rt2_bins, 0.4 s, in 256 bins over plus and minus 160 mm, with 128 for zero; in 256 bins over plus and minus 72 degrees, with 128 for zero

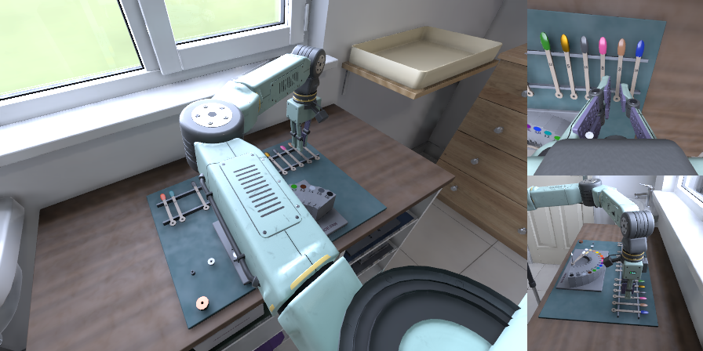R 730 -347 74, -1 0 -100, 0 -100 0, 14. Base. Camera 273 91 546, 60 -38 -70, -57 -82 -3

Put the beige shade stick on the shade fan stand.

0 132 123 113 128 128 123 224 128 128 128
